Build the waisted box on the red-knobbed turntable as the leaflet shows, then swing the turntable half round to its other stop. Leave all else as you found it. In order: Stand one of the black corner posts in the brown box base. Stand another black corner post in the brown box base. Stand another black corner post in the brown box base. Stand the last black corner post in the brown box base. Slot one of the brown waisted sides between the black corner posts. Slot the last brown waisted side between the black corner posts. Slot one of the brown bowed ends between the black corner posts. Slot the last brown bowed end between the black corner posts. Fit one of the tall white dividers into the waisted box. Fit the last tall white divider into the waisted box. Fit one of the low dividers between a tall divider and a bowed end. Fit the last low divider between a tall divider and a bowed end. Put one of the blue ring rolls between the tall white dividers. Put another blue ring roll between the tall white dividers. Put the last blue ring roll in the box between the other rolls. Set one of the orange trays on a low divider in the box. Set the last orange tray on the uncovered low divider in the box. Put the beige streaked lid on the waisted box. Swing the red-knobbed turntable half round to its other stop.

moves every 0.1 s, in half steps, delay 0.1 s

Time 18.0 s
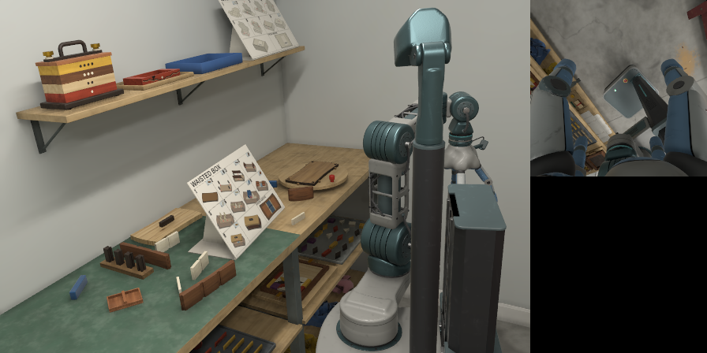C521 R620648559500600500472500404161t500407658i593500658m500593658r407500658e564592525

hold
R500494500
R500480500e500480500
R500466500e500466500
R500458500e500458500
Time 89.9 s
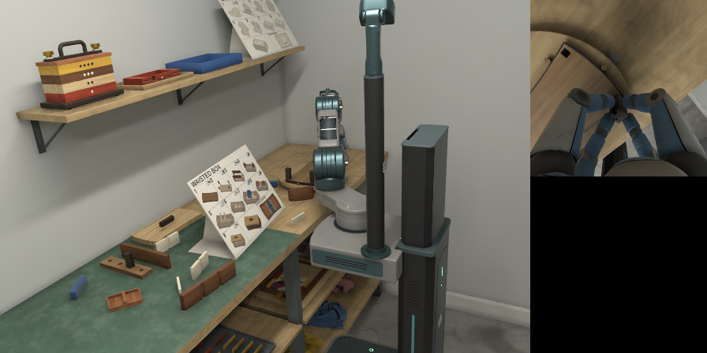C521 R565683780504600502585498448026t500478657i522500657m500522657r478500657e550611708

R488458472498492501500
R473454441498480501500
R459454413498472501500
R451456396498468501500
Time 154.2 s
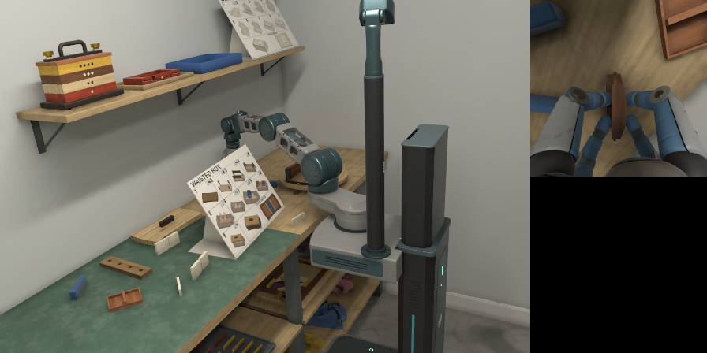C521 R449695756495600506431493572033t500475658i527500658m500526658r473500658e497622697

Rt500512494i483500492m500482491r517500492
Rt500523487i466500480m500465479r533500480
R500498500t500531480i456500467m500455466r544500467
R500492500t500529482i457500469m500456467r542500469
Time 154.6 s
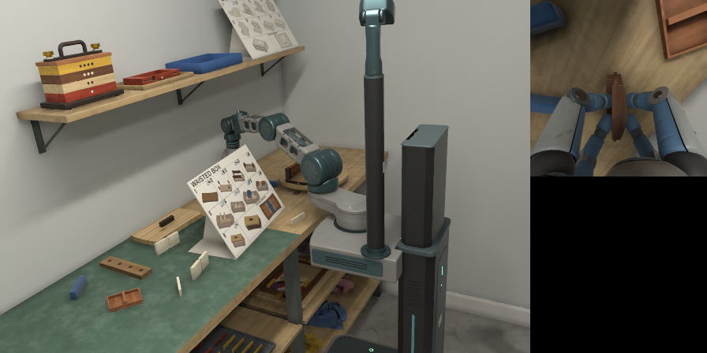C521 R449695756495600506431493572027t500478656i525500656m500524657r476500656e497622697

R502480499r541500470
R513454494500496500500
R525428487500492500500
R541406479500488500500
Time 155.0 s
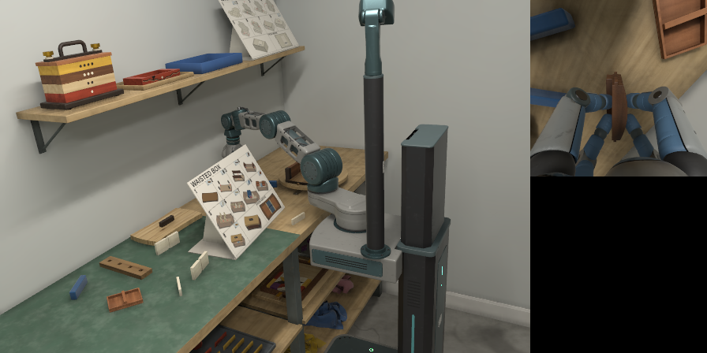C521 R451686755495600506429493570027t500478656i524500656m500524657r477500656e500616695

R554396474499482498500
R576404470501472497500
R593422469501464497500
R611448470499454498500e591432465
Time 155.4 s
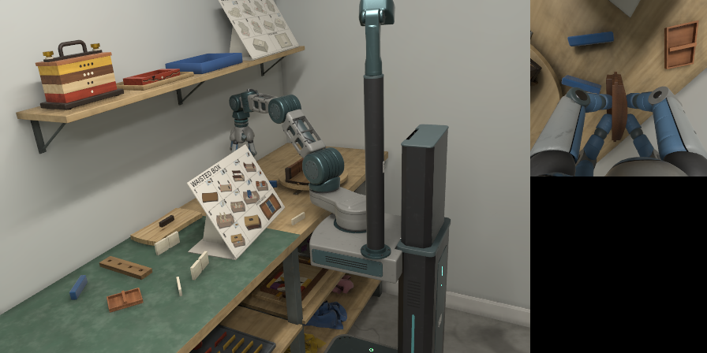C521 R466666749495600506417493556027t500478656i524500656m500524657r477500656e512599688

R622472473498448497500e598444468
R627490474498446497500
R626498472499444498500
R624502473499444498500
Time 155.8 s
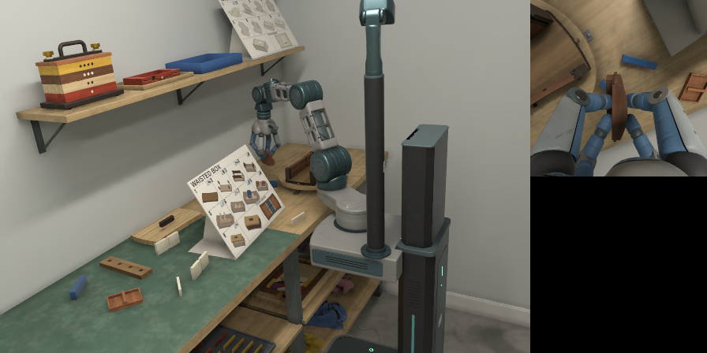C521 R492663743494600504402494520027t500478656i524500656m500524657r477500656e533589680

R625506475499446498500
R614512475499450498500
R596518477501458497500
R563524485501472497500
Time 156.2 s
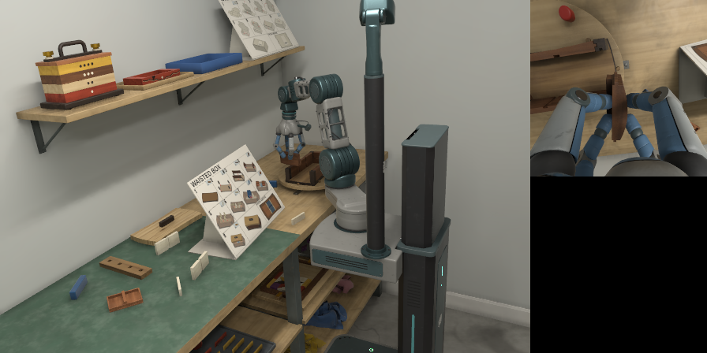C521 R515665738494600502402494484027t500478656i524500656m500524657r477500656e548585672

R535526493499484498500
R514518496t500527483i458501469m501456467r541501470
hold
hold
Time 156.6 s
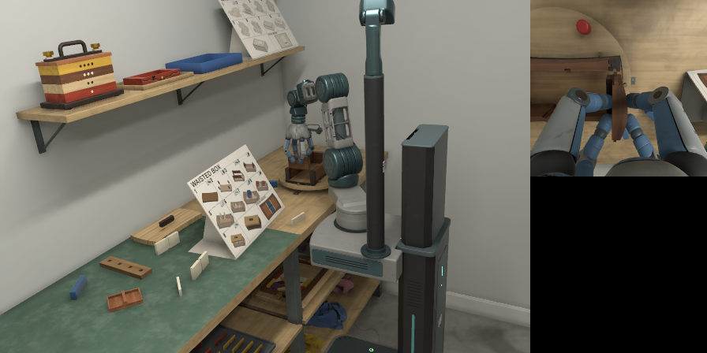C521 R520669737494600501403495477027t500478656i524500656m500524657r477500656e550584672

hold
hold
R501502502498498501500
R504504502498494504500
R505506501496494505500
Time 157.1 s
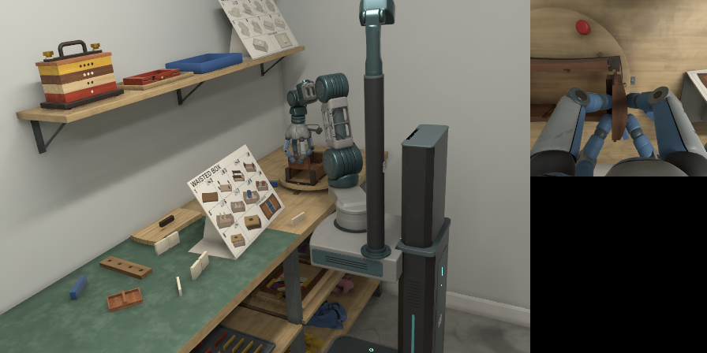C521 R520670737494600501403494476027t500478656i524500656m500524657r477500656e550585672

R504508500
R500512500t500527484i458501469m501456467r541501470
R500512500i458501469m501456467r541501470
R500510500i458501469m501456467r541501470
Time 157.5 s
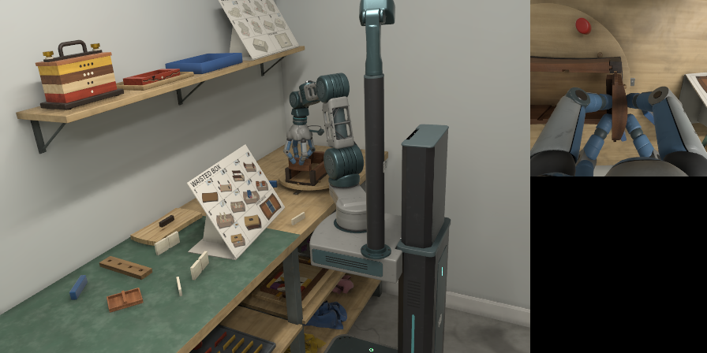C521 R521672737492600499404492474027t500478656i524500656m500524657r477500656e551585674

R500510500i458501469m501456467r541501470
R500510500i458501469m501456467r541501470
R500510500i458501469m501456467r541501470
R500510500i458501469m502456467r541501470
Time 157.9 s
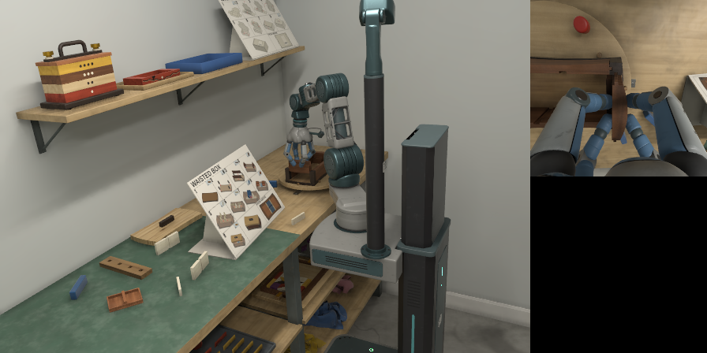C521 R521674737492600499404492474027t500478656i524500656m500524657r477500656e551585674

R499512498i458501469m502456467r541501470
R499512498i458501469m502456467r541501470
R500510500i458502469m502456467r541502470
R500510500i458502469m502456467r541502470
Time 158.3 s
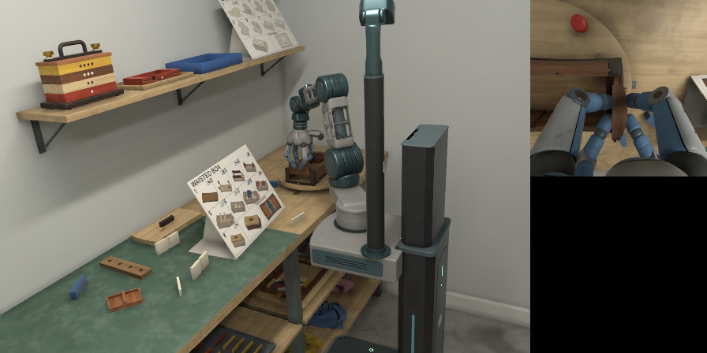C521 R521677737492600499404492474027t500478656i524500656m500524657r477500656e550585675

R500510500i458502469m502456467r541502470
R500510500i458502469m502456467r541502470
R500510500i458502469m502456467r541502470
R500510500t500526485i458502469m502456467r541502470
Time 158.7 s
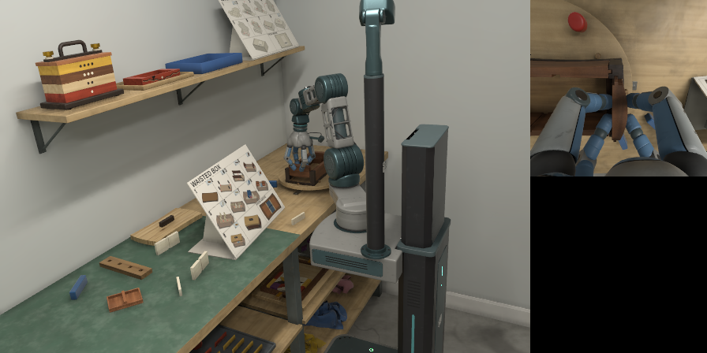C521 R521679737492600499404492474027t500478656i524500656m500524657r477500656e550586676

R500510500i458502469m502456467r541502470
R502512499i458502469m502456467r541502470
R502512499i458502469m502456467r541502470
R500510500i457502469m502456467r541502470
